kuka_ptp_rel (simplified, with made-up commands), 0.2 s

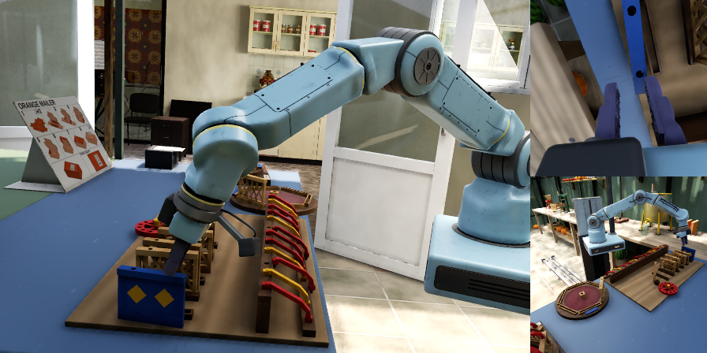R joints -57 61 -8 60 -23 52 32, 522 556 120, 34 8 -94, 24 -97 0, 25. Torso joints 573. Base. Camera 188 1093 393, 35 -91 -21, -93 -37 7

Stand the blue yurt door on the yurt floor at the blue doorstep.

PTP_REL {A1 0.84, A2 0.35, A3 0.00, A4 -0.20, A5 0.18, A6 -0.27, A7 -0.25}
